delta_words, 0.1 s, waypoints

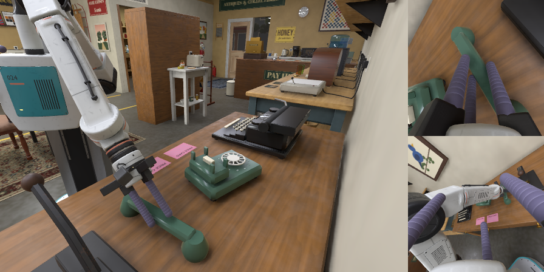R -488 -44 495, 95 20 -24, -25 1 -97, 116. L -93 355 351, 55 76 -36, -79 33 -51, 39. Camera 405, 0 41 91, 100 -1 0

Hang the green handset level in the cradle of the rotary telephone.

R right 0 tipaway 0 L up 1 tipaway 0 close 10
